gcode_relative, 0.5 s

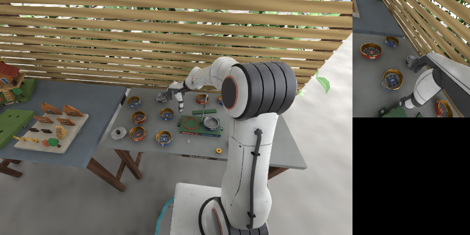R 651 254 98, -7 7 -99, 77 64 -1, 108, tips 22 2 177, 34 131 178, 9 131 178, -14 57 94, -30 55 85. Base. Camera 18 166 736, 63 8 -77, 12 -99 0

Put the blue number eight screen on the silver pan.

G91 G1 X-20.4 Y45.0 Z-20.8 A0.0 B-0.2 C0.9 S108.2
